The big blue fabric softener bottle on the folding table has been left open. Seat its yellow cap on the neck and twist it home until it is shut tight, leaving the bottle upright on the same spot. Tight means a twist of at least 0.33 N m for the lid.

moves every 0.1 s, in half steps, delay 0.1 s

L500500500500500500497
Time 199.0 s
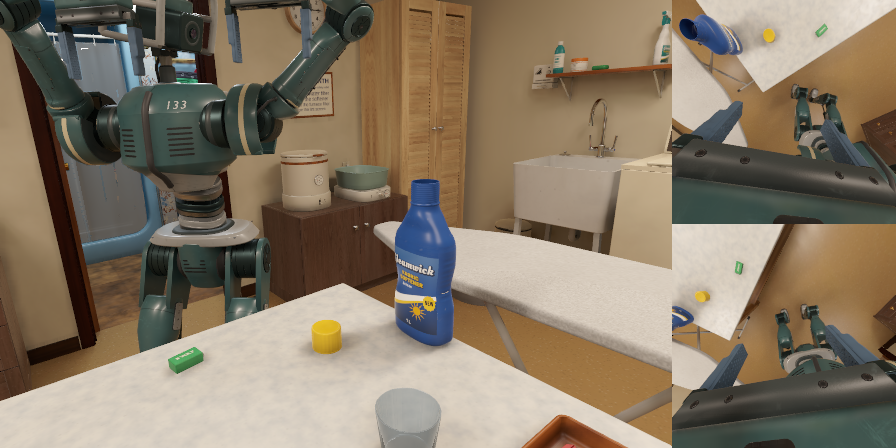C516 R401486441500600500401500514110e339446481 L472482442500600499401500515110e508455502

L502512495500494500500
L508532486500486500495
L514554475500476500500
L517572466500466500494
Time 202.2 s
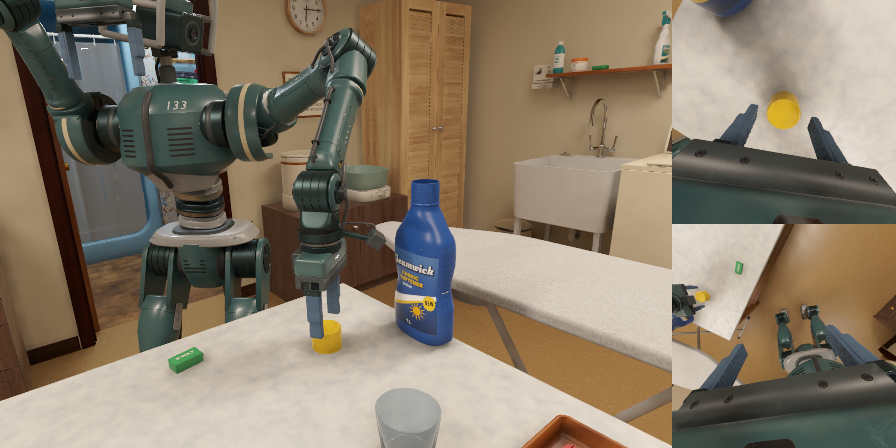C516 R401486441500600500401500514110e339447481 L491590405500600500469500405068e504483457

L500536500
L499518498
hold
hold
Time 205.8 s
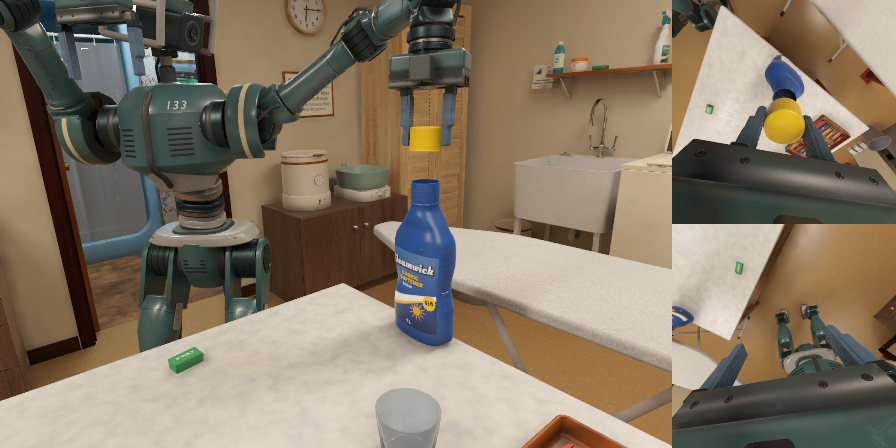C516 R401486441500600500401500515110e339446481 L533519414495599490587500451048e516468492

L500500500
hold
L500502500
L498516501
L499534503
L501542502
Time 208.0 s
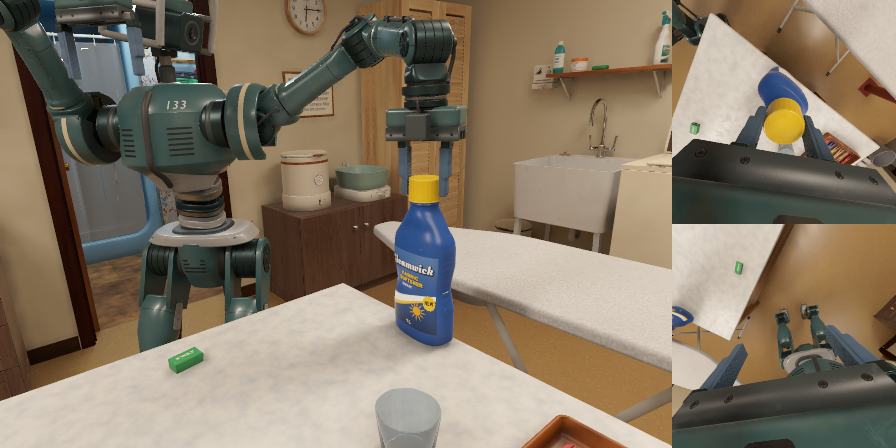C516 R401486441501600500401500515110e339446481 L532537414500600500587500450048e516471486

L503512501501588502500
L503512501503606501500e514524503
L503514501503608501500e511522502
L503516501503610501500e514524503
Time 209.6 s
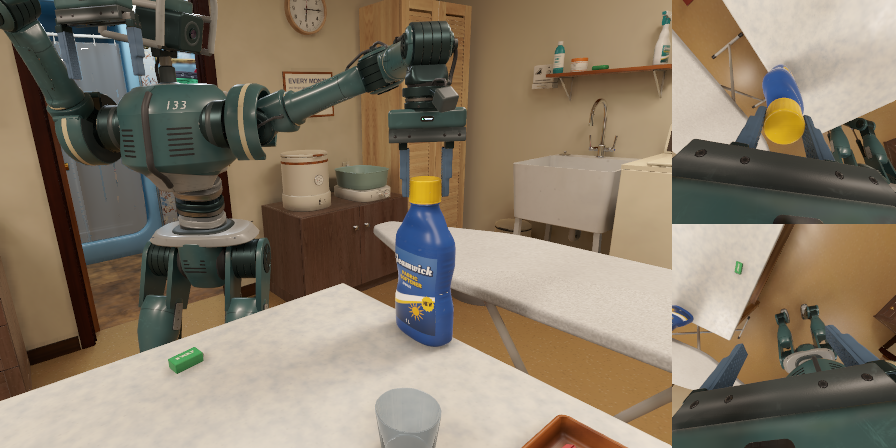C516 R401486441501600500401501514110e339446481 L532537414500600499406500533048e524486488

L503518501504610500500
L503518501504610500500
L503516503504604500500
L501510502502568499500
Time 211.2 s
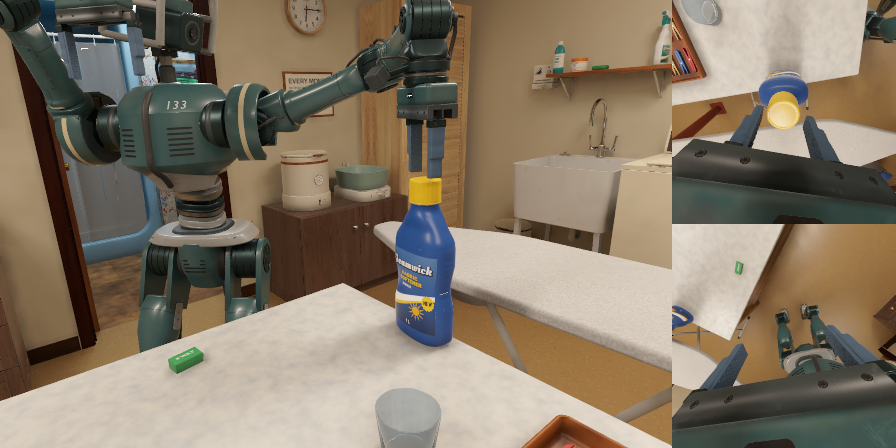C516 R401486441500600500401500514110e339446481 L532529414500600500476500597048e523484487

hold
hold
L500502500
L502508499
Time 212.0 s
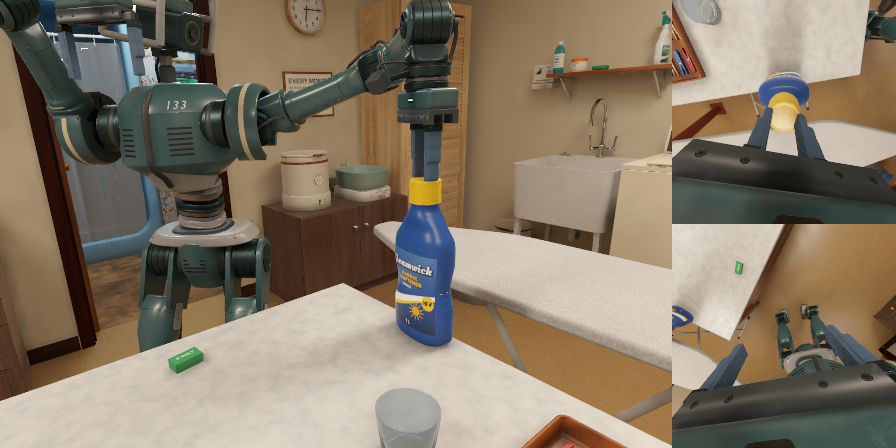C516 R401486441501600500401501514110e339446481 L532530414500600499476501597031e524485487

L507546502507544502500
L508548503505566502500
L510548503505580502500
L509548501507586502500
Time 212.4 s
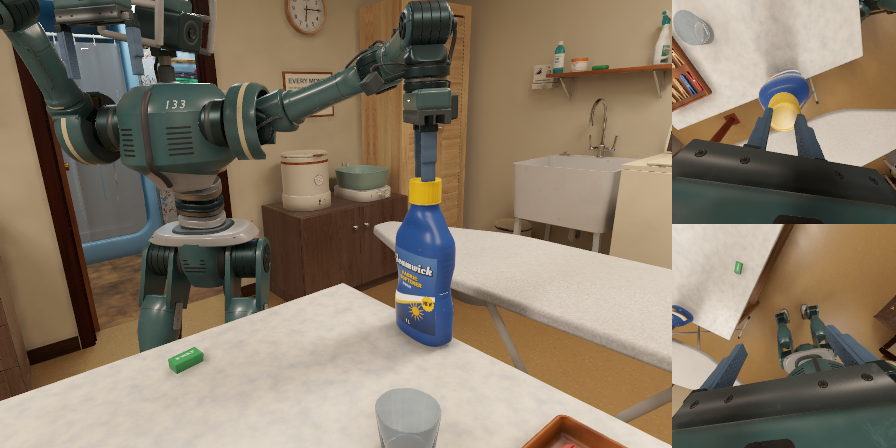C516 R400486442501600500401501515110e339446481 L532530414500600499512501599031e524486487

L509548501507580502500
L507548502505552502500
L508548503505522502500
hold
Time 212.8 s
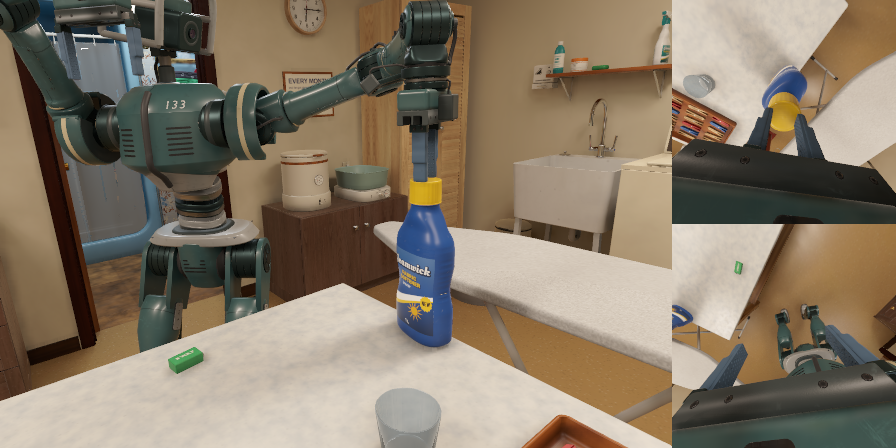C516 R400486442501600500401501515110e339446481 L532530414500600499554501584031e524487487

hold
L505528502504502500500
L501506502504500500500
L501484502503500501500
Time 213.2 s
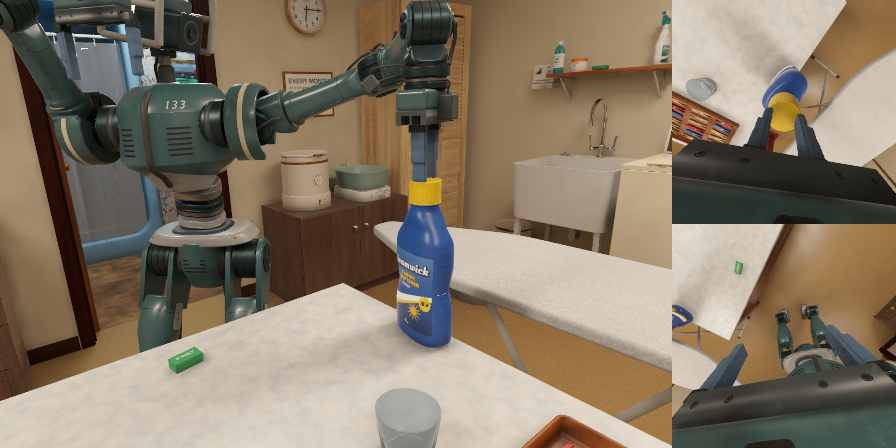C516 R401486441501600500401501515110e339447481 L532530414500600500554500584031e524487487

L500458500500500500530
L498434501
L497432499500502500539
L500446500
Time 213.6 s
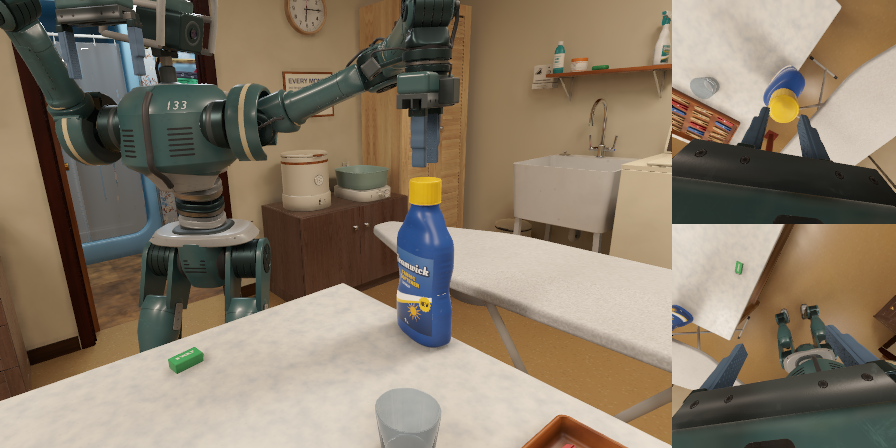C516 R401486441500600500401500514110e339446481 L532521414500600500554500584049e521481486

L500462500502500499500
L500478500
hold
hold
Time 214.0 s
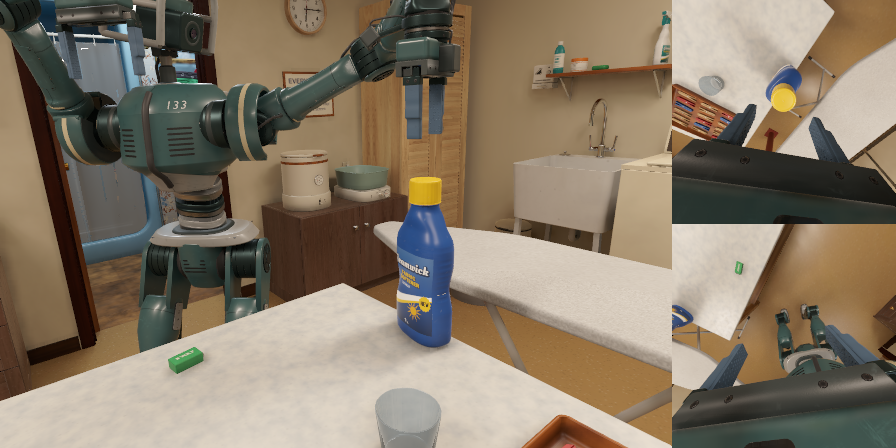C516 R401486441500600500401500514110e339446481 L532514414500600501555500584074e520478485

hold
hold
hold
hold
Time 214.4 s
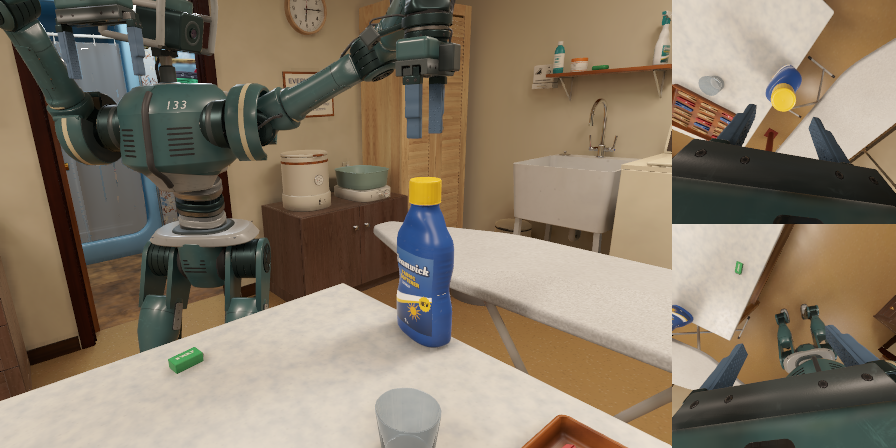C516 R401486441500600500401500515110e339446481 L532514414500600501555499584074e520478485

hold
hold
hold
hold
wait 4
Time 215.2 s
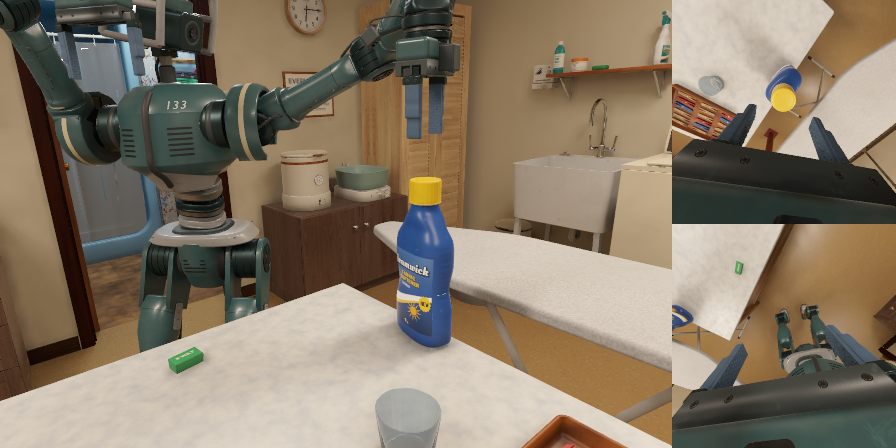C516 R401486441500600500401500515110e339446481 L532514414500600501555499584074e520478485

hold
hold
hold
hold
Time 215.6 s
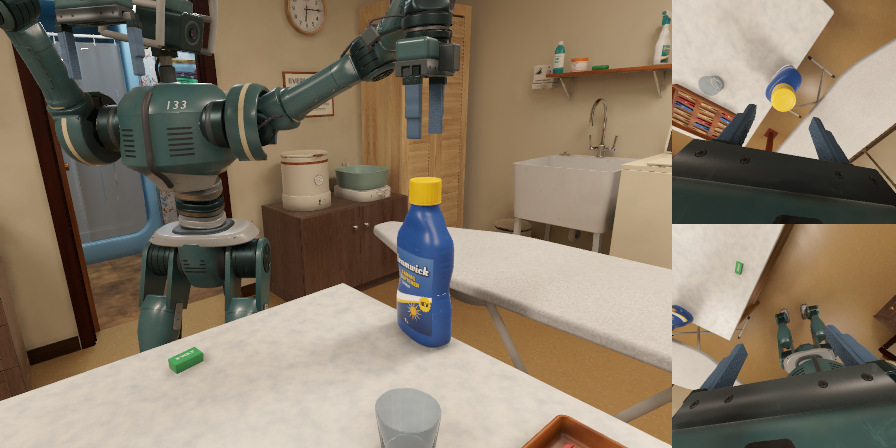C516 R401486441500600500401500515110e339446481 L532514414500600501555499584074e520478485

done
